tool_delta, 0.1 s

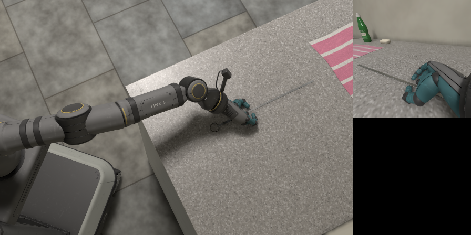R 231 1178 379, 62 70 36, 50 0 -87, 9, tips 14 24 90, 14 55 92, 5 36 63. Camera 1178, 1 96 29, 100 -1 0

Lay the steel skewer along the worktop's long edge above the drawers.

R500500501500500500493t500505500i500495500m500500500
